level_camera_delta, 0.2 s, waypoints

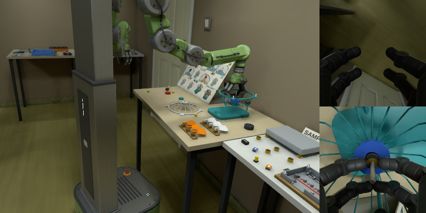R 442 429 1308, -1 100 2, -98 -1 -22, 13, tips 18 -15 130, 18 14 131, -18 7 130, -18 -7 130. L -253 361 1840, 0 100 0, -84 0 55, 35, tips 18 26 147, 18 -25 147, -18 -25 147, -18 25 147. Base. Camera 516, 2 36 93, 100 -5 0

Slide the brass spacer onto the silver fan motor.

R500499500500500500505t500497500i500503500m500503500r500497500 L500500500500500500501t500500500i500500500m500500500r500500500 B500500500
